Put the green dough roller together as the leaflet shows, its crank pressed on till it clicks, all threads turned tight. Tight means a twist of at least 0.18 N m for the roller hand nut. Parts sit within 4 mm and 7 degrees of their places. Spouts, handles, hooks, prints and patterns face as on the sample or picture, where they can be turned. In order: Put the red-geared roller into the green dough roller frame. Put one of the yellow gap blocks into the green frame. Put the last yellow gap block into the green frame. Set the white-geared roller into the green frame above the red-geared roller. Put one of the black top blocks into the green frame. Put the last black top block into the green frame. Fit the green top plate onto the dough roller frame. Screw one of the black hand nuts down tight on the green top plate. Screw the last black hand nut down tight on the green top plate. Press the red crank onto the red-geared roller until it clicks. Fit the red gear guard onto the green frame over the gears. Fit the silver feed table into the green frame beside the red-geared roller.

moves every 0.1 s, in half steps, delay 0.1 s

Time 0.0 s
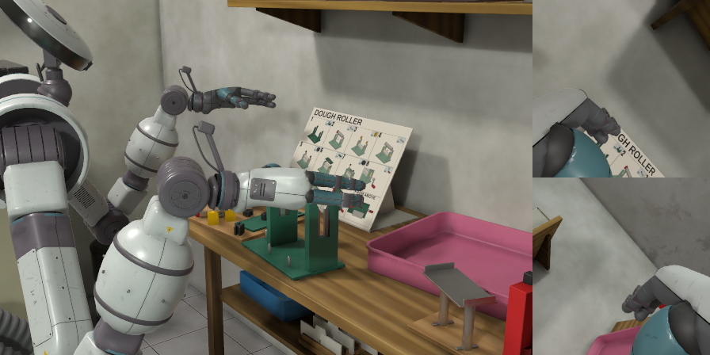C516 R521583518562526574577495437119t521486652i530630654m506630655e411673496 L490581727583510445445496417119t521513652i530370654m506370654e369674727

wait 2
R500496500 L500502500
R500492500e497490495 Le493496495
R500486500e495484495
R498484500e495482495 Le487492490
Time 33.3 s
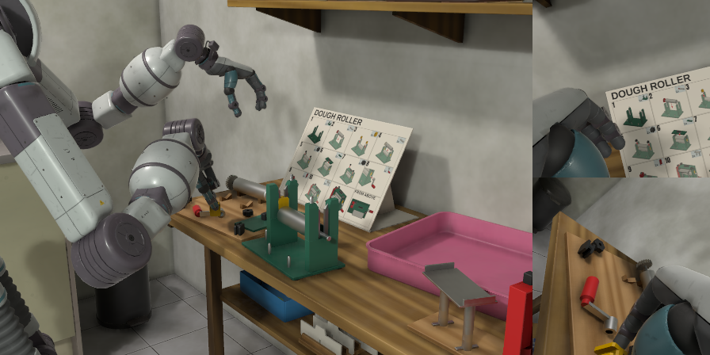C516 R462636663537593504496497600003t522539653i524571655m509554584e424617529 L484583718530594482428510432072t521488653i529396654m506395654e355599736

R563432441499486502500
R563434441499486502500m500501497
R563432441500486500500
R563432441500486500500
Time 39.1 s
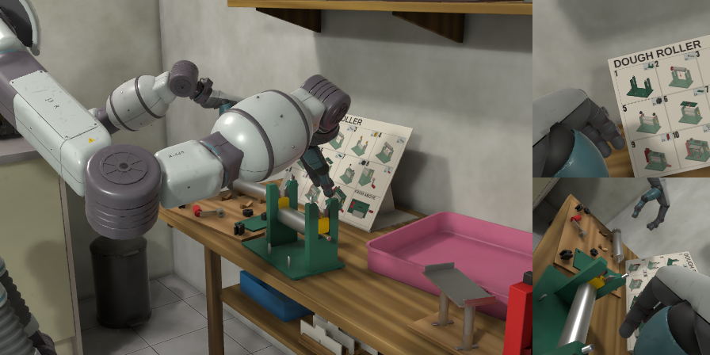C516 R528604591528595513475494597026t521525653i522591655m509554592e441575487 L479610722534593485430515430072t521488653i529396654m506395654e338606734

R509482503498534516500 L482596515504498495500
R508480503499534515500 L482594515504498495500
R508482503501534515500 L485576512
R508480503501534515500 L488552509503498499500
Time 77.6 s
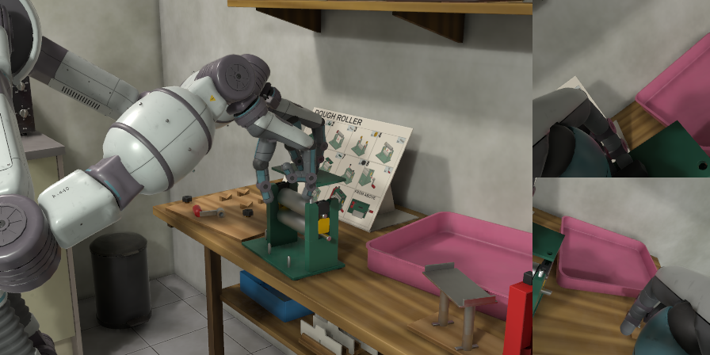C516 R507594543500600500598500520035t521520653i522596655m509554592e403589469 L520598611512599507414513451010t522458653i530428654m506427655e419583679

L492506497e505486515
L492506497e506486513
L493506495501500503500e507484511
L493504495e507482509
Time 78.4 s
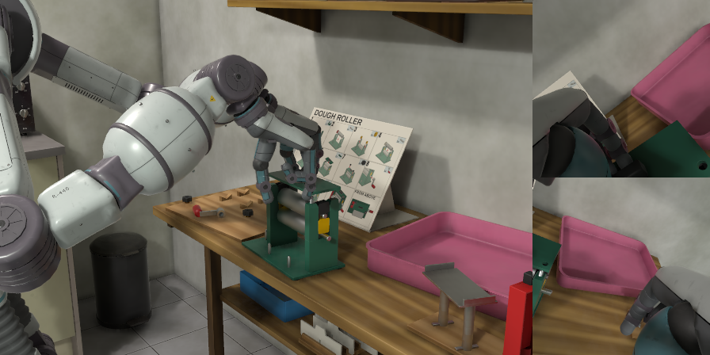C516 R507594543500600500598500520035t521520653i522596655m509554592e403589469 L517601610509599507413512452010t522458653i530428654m506427655e421578684

L496508499
L498510499
L500510500
L500510500
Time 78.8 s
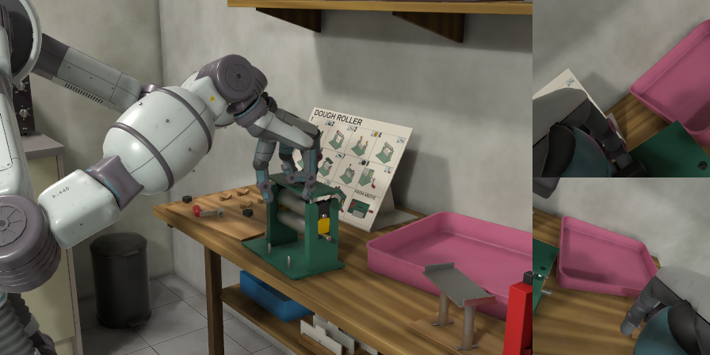C516 R507594543500600500598500520035t521520653i522596655m509554592e403589469 L517603609508599508413511452010t522458653i530428654m506427655e421578683

L500508500
L500508500
L500508500
L498508499
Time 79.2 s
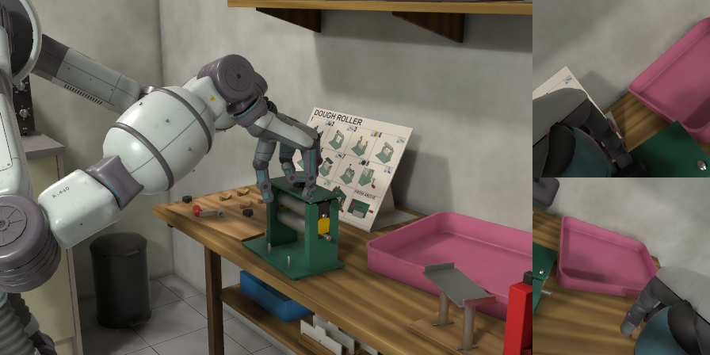C516 R507594543500600500598500520035t521520653i522596655m509554592e403589469 L517606609508599508413511452010t522458653i530428654m506427655e420579683

L498504499
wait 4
L499498502
hold
hold
hold
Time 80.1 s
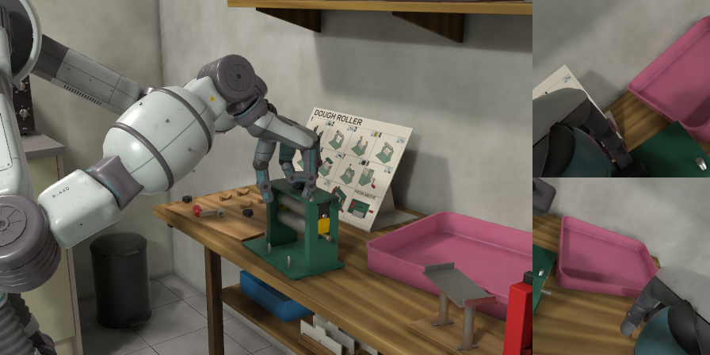C516 R507594543500600500598500520035t521520653i522596655m509554592e403589469 L517607609508599508413511452011t522458653i530427654m506427655e420580683

L498500499t500490497i500506498m500504498
L498498499t501500500i500501500m500501500
Lt500501500i500499500m500499500
L500496500
L500496500t500500499i500499500m500499500
L500496500t500501500i500499500m500499500
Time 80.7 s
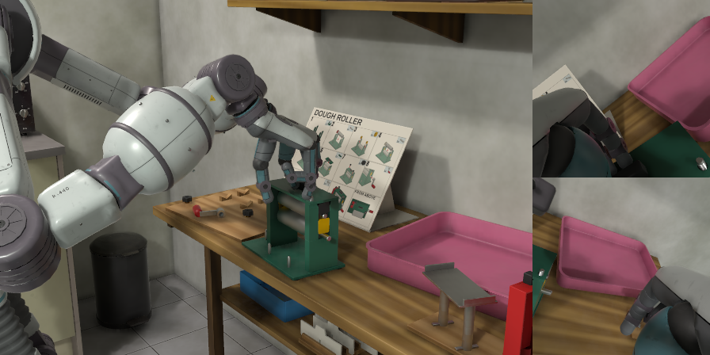C516 R507594543500600500598500520035t521520653i522596655m509554592e403589469 L517606609508599508413511452015t522461653i530426654m506426655e420580683

Lt500504500i500495500m500495500
Lt500508500i500491500m500491500
Lt500510500i500489500m500488500
hold
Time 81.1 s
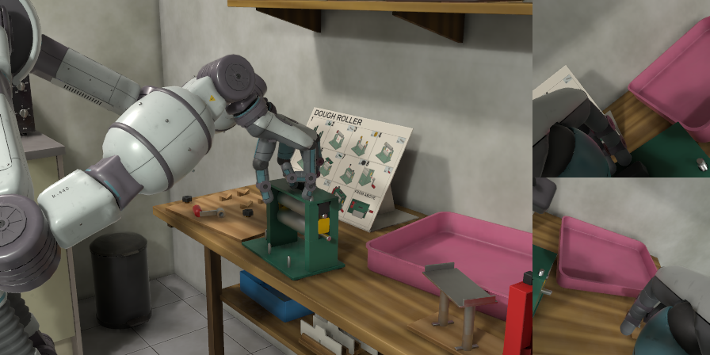C516 R507594543500600500598500520035t521520653i522596655m509554592e403589469 L517606609508599508413511452026t522466653i530419655m506419655e420580683

Lt500504500
hold
R499500504 L500496500t500499500m500500499
R495500526 L497476503t500503500i500496500m500497499
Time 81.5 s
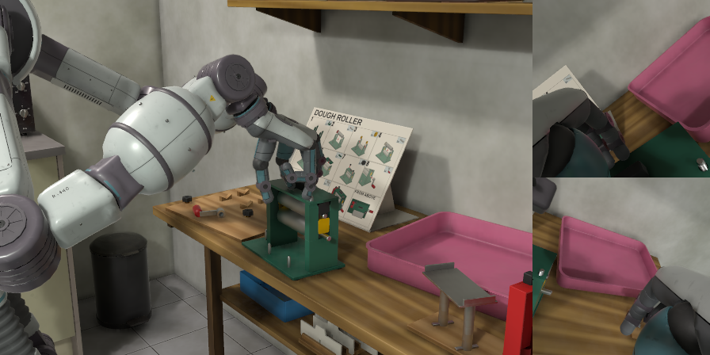C516 R507594543500600500598500520035t521520653i522596655m509554592e404589469 L517606609508599508413511452038t521471653i530414655m506413655e420580683

R490500554 L494456511500502500500t500506500i500493500m500494500e507478515
R485500586 L489448538499502502500t500507500i500493500m500493500e501476539
R479500607 L481452567499504502500e489482562
R478500617 L475460591499506504500e474492580
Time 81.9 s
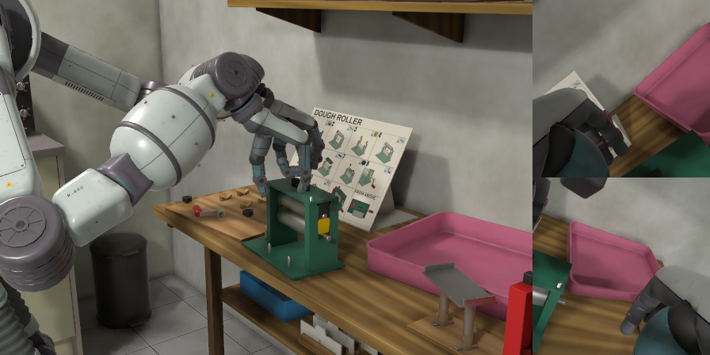C516 R505594556500600500598500519035t521520653i522596655m509554592e408590473 L515597614508599508412511453050t521477653i530407655m505407654e421576687

R478496617 L473460601497506503500e467492588
R479498615 L471462602497506503500e463492589
R479500615 L469466599499506504500e460492585
R479500615 L471464600499506504500e456488582
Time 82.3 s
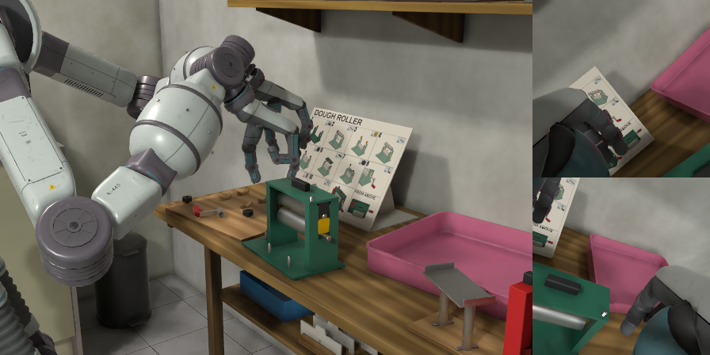C516 R500594580501600500598500519035t521520653i522596655m509554592e421596487 L509590635507600506410508457052t521478653i530406655m505406654e414575705

R479500615 L471464600499506504500e453484581
R479504614499500502500 L471466602499506504500e451484578
R480508612 L471466602499506504500e448484575
R481518610 L471464602497506503500e446482575
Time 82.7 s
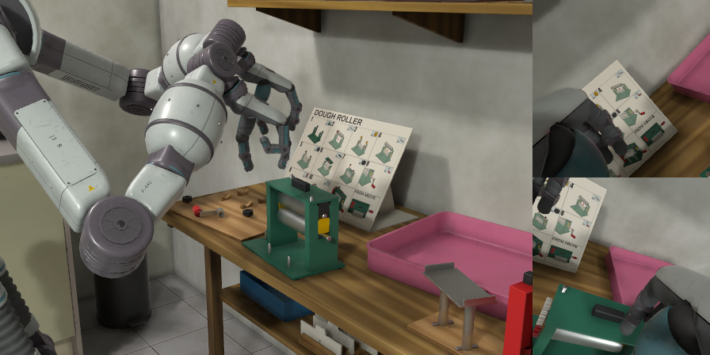C516 R496594604500600499598500519035t521520653i522596655m509554592e432601507 L503583656505600505408506461052t521478653i530406655m505406654e404572722

R480528605 L471462600497506503500e445478572
R480542601 L471466600499506504500
R480548599 L471464600499506504500
R481556597 L471464600499506504500
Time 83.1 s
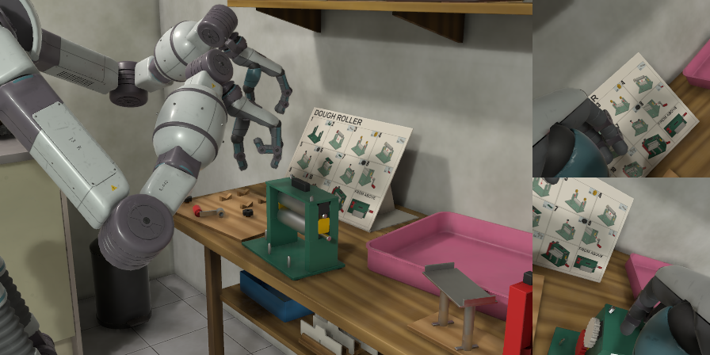C516 R492601626500600499598501519035t521520653i522596655m509554592e436607526 L497575676503600503406504465052t521478653i530406655m505406654e393568737

R481562597 L471466602497506503500
R483564596 L471466602497506501500e436472556
R483564596 L471466602499506502500e437468554
R482564595 L471464600499506502500
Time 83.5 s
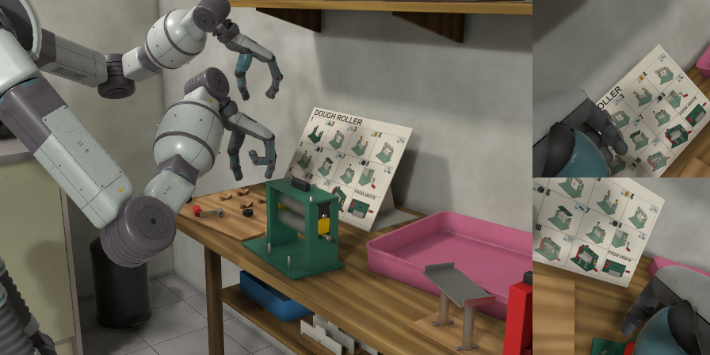C516 R489614646499600499598501519035t521520653i522596655m509554592e434612542 L490568698502600502405502470052t521478653i530406655m505406654e380564749

R482566595e484516564 L473468594499506504500
R482566593e484514564 L477472577497506503500
R484560590e482512564 L485478554
R485552573502500501500e483510554 L493492527
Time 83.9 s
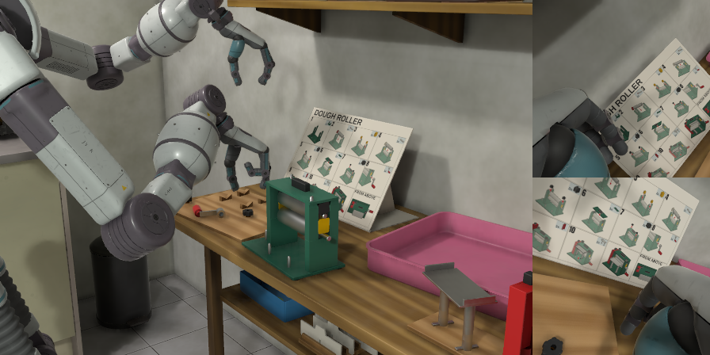C516 R485627666500600499598501519035t521520653i522596655m509554592e431615556 L485561716500600500403500474052t521478653i530406655m505406654e369558757

R490536552
R497518527 L500500500
hold
R501502498
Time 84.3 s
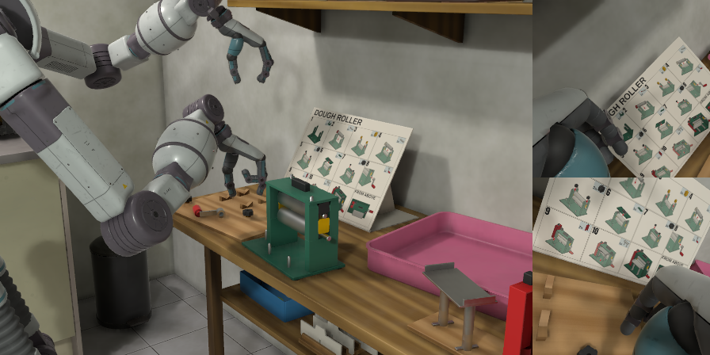C516 R483634676499600499598501519035t521520653i522596655m509554592e428617565 L485561718500600500403500474052t521478653i530406655m505406654e367557758

hold
hold
L500500500
R502510507t500505500i500496500
R502530518t500507500i500494500
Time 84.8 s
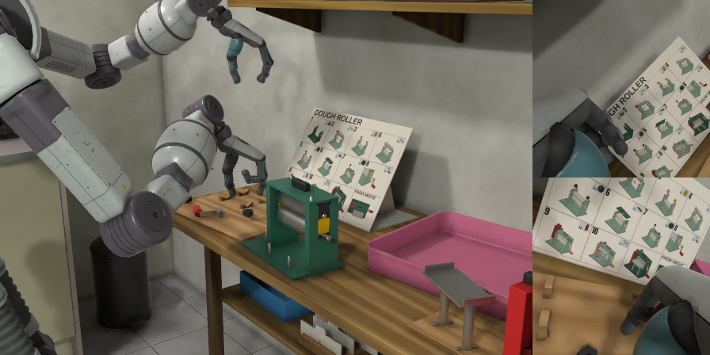C516 R483634676500600500598501519035t521520653i522596655m509554592e428617565 L485561718500600500403500474052t521478653i530406655m505406654e367557758

R502548524500498500500
R502554524t500505500i501494500
R502550518t500504500i501493500
R499546508e493506495
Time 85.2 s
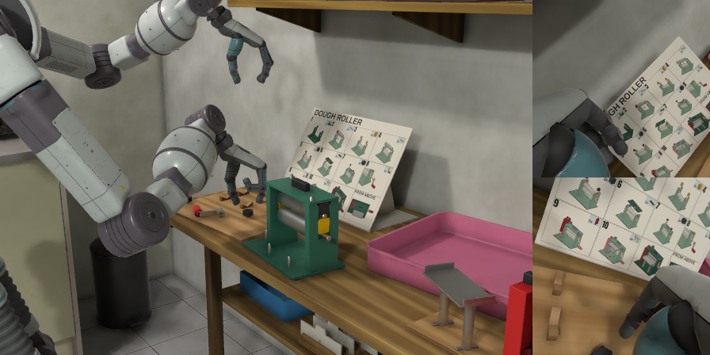C516 R484643680499600499598501520025t521527653i522590655m509554592e426618567 L485561718500600500403500474052t521478653i530406655m505406654e367557758

R500534500t500504500i501494500e497504490
Rt500504500i501494500
Rt500504500i501494500
Rt500505500i500494500
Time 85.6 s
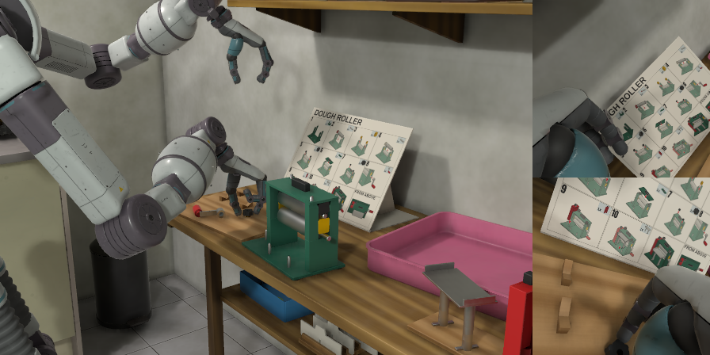C516 R484649681500600499598501520016t522531653i523581655m509554592e425619567 L485561718500600500403500474052t521478653i530406655m505406654e367557758

Rt500505500i500494500
R500500500500498500500t500505500i500497500
Rt500503499i501495499
Rt501508498i502491497m500500497
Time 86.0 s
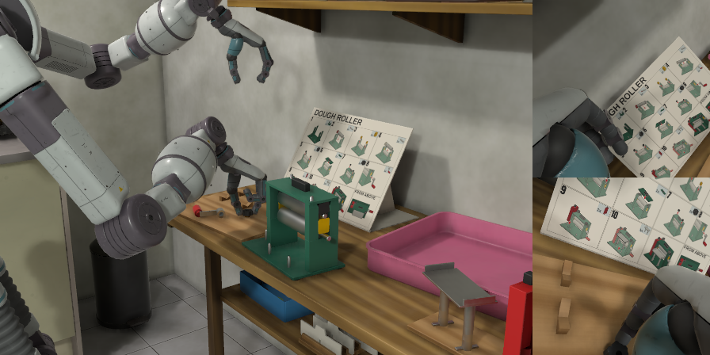C516 R484649681500600499598501521011t521534654i523578656m509554592e425619567 L485561718500600500403500474052t521478653i530406655m505406654e367557758

Rt501511497i502487496m500499496
Rt501512497i501489496
Rt501513497i501488497m500500496
R501486498m500500496
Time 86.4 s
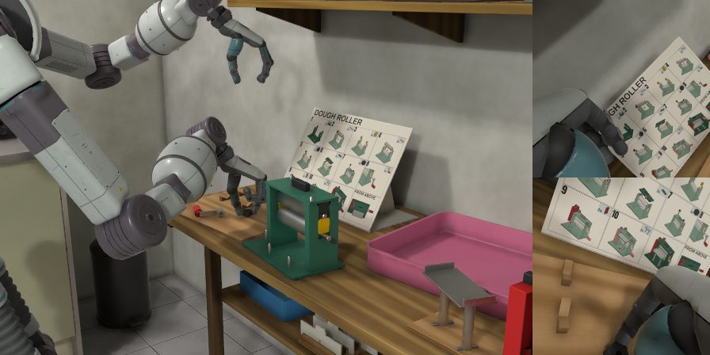C516 R484649681500600499598501521009t521535653i524576655m509553589e425619567 L485561718500600500403500474052t521478653i530406655m505405654e367557758

R504462495500498500500m500500496
R510434484500490500500m500500496
R520416467500478500500
R530412449500468500500t502513497i502488496m500500496e551466439
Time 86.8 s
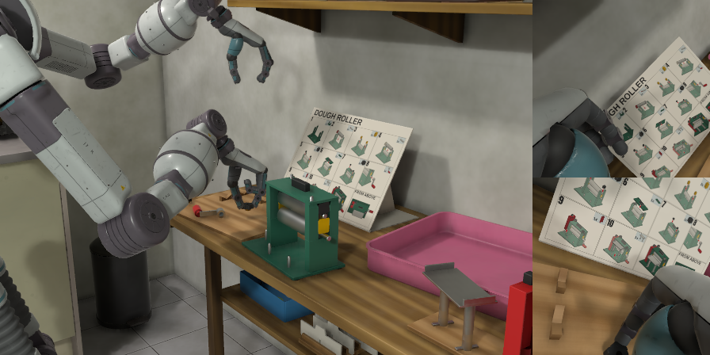C516 R484642679500600500597500524009t521535653i524576655m509554584e427618566 L485561718500600500403500474052t521478653i530406655m505406654e367557758

R540416435500466500500e555460426
R545422427499466502500
R549430422499464502500m500501498
R551432420502464501500
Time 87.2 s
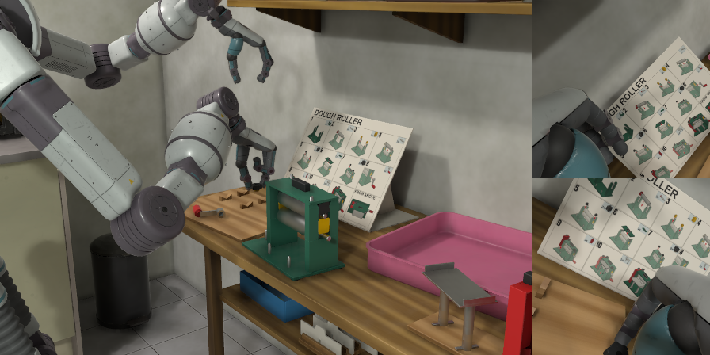C516 R493623665500600499588500548009t521535653i524576655m509554581e440608547 L485561718500600500403500474052t521478653i530406655m505406654e367557758

R550434418502466501500
R551434416501466503500m500501499
R552434417499464502500
R552440417500464500500
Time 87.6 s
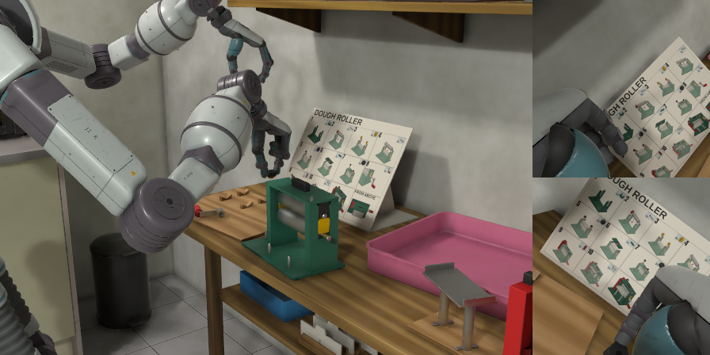C516 R502611651500600499575500566010t521535653i524576655m509555579e445601534 L485561718500600500403500474052t521478653i530406655m505406654e367557758

R553448415502466501500
R549464422501470503500
R541480436501476503500
R527494461500486500500
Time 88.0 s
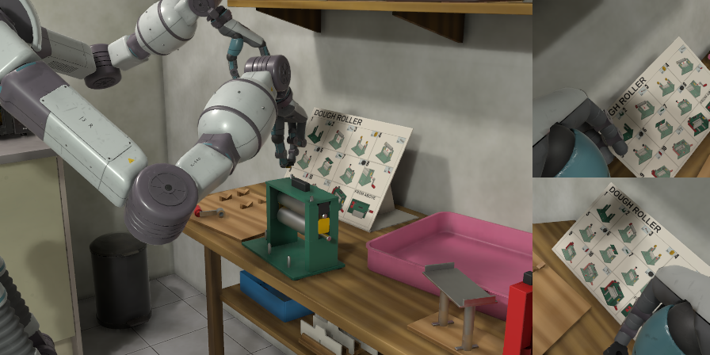C516 R513599632500600500555500584010t521535653i524576655m509556579e450589518 L485561718500600500403500474052t521478653i530406655m505406654e367557758

R512500483500494500500
hold
R500500500
hold
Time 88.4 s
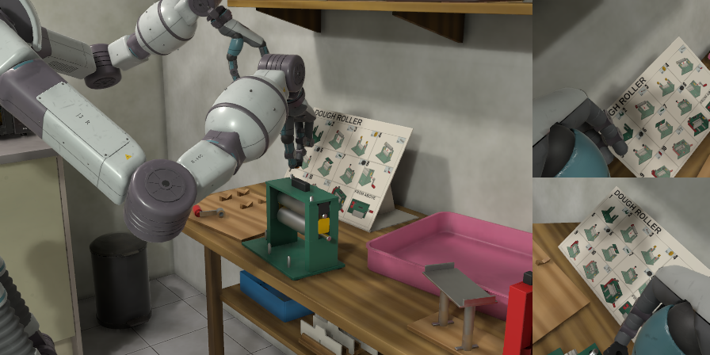C516 R516599628500600500551500586010t521535653i524576655m509556579e450588516 L485561718500600500403500474052t521478653i530406655m505406654e367557758

hold
hold
R501502498
hold
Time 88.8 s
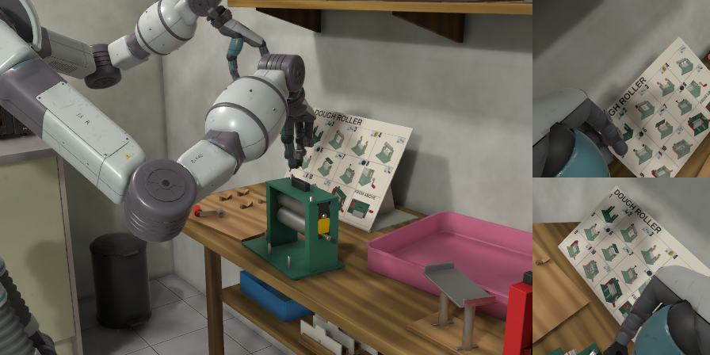C516 R516599628500600500551500586010t521535653i524576655m509556579e450588516 L485561718500600500403500474052t521478653i530406655m505406654e367557758

hold
hold
R493510513
R488518523
R485524524
